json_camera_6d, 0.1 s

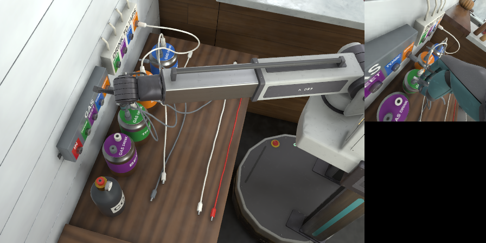R -194 -58 1270, -22 59 78, 19 -76 63, 12, tips 15 33 121, 23 61 122, 6 60 123, -8 28 65, -17 31 56. Base. Camera 2155, 0 -49 -87
{"arm": {"position": [-0.194, -0.058, 1.270], "rotation": [-0.957, -0.284, -0.052, 0.190, -0.755, 0.627], "gripper": 0.012, "thumb": [0.015, 0.033, 0.121], "index": [0.023, 0.061, 0.122], "middle": [0.006, 0.060, 0.123], "ring": [-0.008, 0.028, 0.065], "little": [-0.017, 0.031, 0.056]}, "base": [0.000, 0.000, 0.000]}

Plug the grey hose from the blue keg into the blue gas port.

{"arm": {"position": [-0.194, -0.058, 1.270], "rotation": [-0.958, -0.282, -0.053, 0.187, -0.756, 0.628], "gripper": 0.000, "thumb": [0.015, 0.046, 0.116], "index": [0.022, 0.055, 0.121], "middle": [0.005, 0.051, 0.119], "ring": [-0.008, 0.028, 0.063], "little": [-0.016, 0.031, 0.057]}, "base": [0.000, 0.000, 0.000]}
